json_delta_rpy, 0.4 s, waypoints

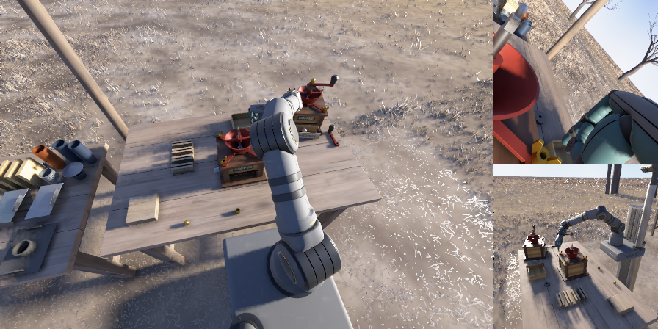R 621 -3 971, 19 19 -96, 68 68 26, 0, tips 18 37 68, 15 40 105, 5 37 62. Base. Head -11 54. Camera 11 144 1525, 57 -12 -81, -20 -98 0

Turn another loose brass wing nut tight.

{"arm": {"position": {"x": 0.6, "y": -1.2, "z": -23.0}, "rotation": {"roll": -0.4, "pitch": 0.6, "yaw": 0.0}, "thumb": {"thumb_x": 0.0, "thumb_y": 0.1, "thumb_z": 0.1}, "index": {"index_x": 0.0, "index_y": 0.0, "index_z": 0.3}, "middle": {"middle_x": 0.3, "middle_y": 0.2, "middle_z": 0.4}}, "head": {"pan": 0.0, "tilt": -0.2}}
